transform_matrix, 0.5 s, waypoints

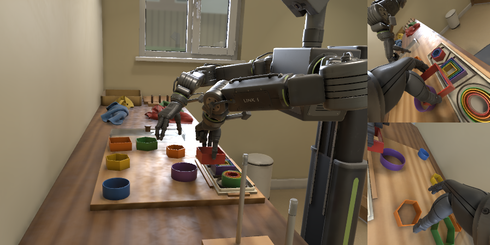R 526 -47 96, 0 1 -100, 79 61 0, 81, tips 12 -10 103, 20 89 104, 6 90 105, -8 34 55, -17 33 50. L 428 155 101, 1 0 -100, -3 100 0, 66, tips 12 -1 105, 20 -79 106, 6 -79 106, -9 -35 48, -18 -35 43. Base. Camera 653 1009 388, -16 -96 -22, -99 15 4
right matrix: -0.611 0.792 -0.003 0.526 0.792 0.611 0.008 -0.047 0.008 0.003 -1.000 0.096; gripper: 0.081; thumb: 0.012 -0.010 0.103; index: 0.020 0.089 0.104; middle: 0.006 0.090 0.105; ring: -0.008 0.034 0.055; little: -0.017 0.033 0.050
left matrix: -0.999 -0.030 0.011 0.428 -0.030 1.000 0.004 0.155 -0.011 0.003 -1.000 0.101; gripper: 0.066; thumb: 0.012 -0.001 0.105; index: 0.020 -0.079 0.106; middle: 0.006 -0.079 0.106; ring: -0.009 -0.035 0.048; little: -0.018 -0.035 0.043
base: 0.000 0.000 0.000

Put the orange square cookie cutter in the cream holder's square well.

right matrix: -0.309 0.951 0.004 0.655 0.951 0.309 0.006 -0.117 0.005 0.006 -1.000 0.091; thumb: 0.012 -0.011 0.104; index: 0.020 0.090 0.104
left matrix: -1.000 -0.004 0.001 0.379 -0.004 1.000 0.002 0.130 -0.001 0.002 -1.000 0.091; gripper: 0.051; thumb: 0.013 -0.013 0.105; index: 0.020 -0.072 0.106; middle: 0.006 -0.073 0.105; ring: -0.009 -0.036 0.047
